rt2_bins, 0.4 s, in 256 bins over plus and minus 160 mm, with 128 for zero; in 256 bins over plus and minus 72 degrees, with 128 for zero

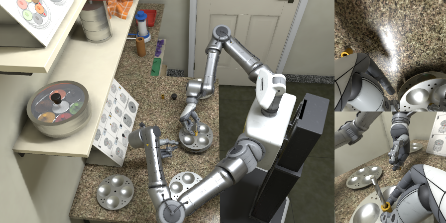R 357 112 936, -65 38 -66, 50 87 0, 5, tips 16 35 134, 17 63 135, 7 49 68, -11 47 60. L 406 241 953, -65 -71 -26, -10 -26 96, 4, tips 16 -36 134, 17 -65 135, 7 -47 80, -11 -44 71. Base. Camera 45 922 2141, 32 -55 -77, -89 -46 -4

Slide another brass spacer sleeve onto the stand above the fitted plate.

0 128 128 127 128 128 128 255 128 126 129 128 130 129 128 128 128 128 128 128 128 128 128 128 128 128 239 128 130 128 128 126 128 128 128 128 128 128 128 128 128 128
